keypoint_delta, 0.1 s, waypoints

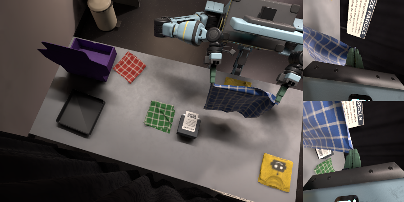R 251 952 398, -6 34 -94, -2 -94 -34, 1. L 554 976 309, -45 34 -82, -15 -94 -31, 3. Base. Camera 2142, -4 95 30, 100 4 0

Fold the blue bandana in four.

R499500500501496498501505501 L499499499501498499502507502 B494442500
